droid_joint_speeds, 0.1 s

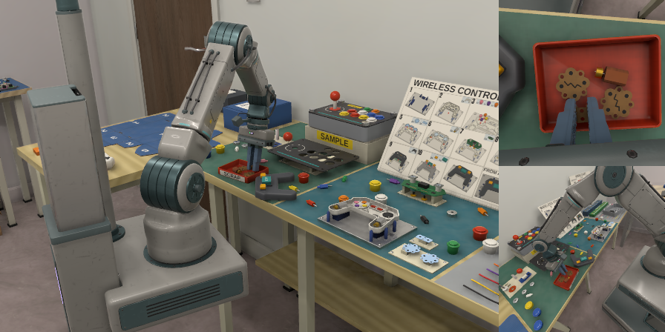R joints -36 43 11 89 -3 61 24, 423 374 22, -22 -10 -97, -39 92 -1, 12. Torso joints 439. Base. Camera -228 -1049 649, 38 85 -37, 90 -43 -5

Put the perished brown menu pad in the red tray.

[0.00, -0.06, -0.01, 0.10, -0.02, -0.17, 0.01, 0.66, -0.001, 0.000, 0.000, 0.00]
